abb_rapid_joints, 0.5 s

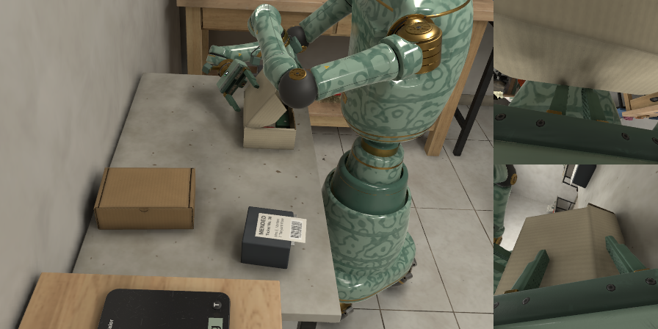R joints 44 13 -34 64 144 -110 3, 461 -10 102, -39 90 -17, 56 8 -83, 87. L joints 84 21 -79 107 155 -117 127, 303 24 204, -59 -11 -80, 4 -99 11, 20. Torso joints 318. Base. Camera 555 1323 911, -6 -78 -63, -100 5 5
T_ROB_R: MoveAbsJ [44.2,13.2,-34.1,64.0,144.4,-110.0,2.7], vmax, fine, tool0;
T_ROB_R: g_MoveTo 87.2;
T_ROB_L: MoveAbsJ [84.0,21.1,-79.0,106.5,155.1,-116.6,127.4], vmax, fine, tool0;
T_ROB_L: g_MoveTo 20.1;
Set_torso [317.6];
Set_base [0.0,0.0,0.0];

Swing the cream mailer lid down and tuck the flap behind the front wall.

T_ROB_R: MoveAbsJ [43.3,14.0,-34.5,67.2,142.8,-109.5,2.3], vmax, fine, tool0;
T_ROB_R: g_MoveTo 83.2;
T_ROB_L: MoveAbsJ [77.7,22.6,-80.2,115.9,132.8,-112.1,128.1], vmax, fine, tool0;
T_ROB_L: g_MoveTo 20.2;
